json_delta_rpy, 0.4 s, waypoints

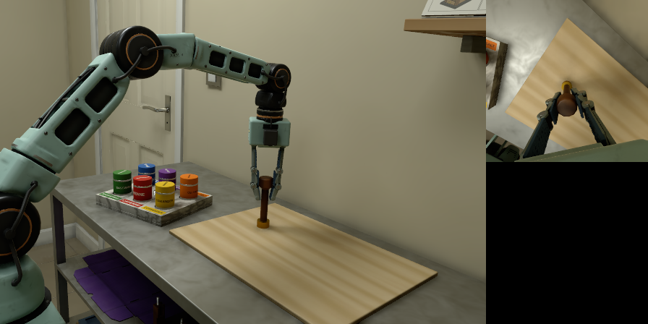R 633 36 105, 1 0 -100, 80 -60 1, 31. Base. Camera -78 -723 450, 62 74 -25, 77 -63 5

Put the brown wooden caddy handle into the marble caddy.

{"arm": {"position": {"x": 0.0, "y": 0.0, "z": 14.0}, "rotation": {"roll": 0.1, "pitch": -0.2, "yaw": -0.4}, "grip": 0.10}, "base": {"forward": 0.5, "left": 0.6, "turn_left": 0.0}}
